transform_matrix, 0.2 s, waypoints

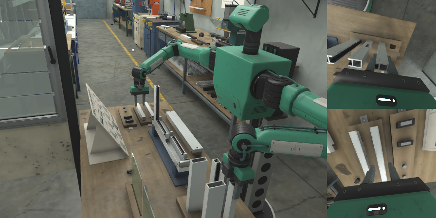R 499 -434 890, 0 0 -100, 100 1 0, 40. L 383 485 973, 0 0 -100, 0 100 0, 30. Base. Camera 800 1012 1577, -27 -86 -44, -96 29 2
right matrix: -0.006 1.000 0.002 0.499 1.000 0.006 0.002 -0.434 0.002 0.002 -1.000 0.890; gripper: 0.040
left matrix: -1.000 -0.005 0.001 0.383 -0.005 1.000 0.000 0.485 -0.001 0.000 -1.000 0.973; gripper: 0.030
base: 0.000 0.000 0.000

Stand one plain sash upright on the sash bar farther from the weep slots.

right matrix: -0.006 1.000 0.002 0.499 1.000 0.006 0.003 -0.434 0.003 0.002 -1.000 0.890
left matrix: -1.000 -0.005 0.002 0.384 -0.005 1.000 -0.001 0.485 -0.002 -0.001 -1.000 0.993; gripper: 0.020
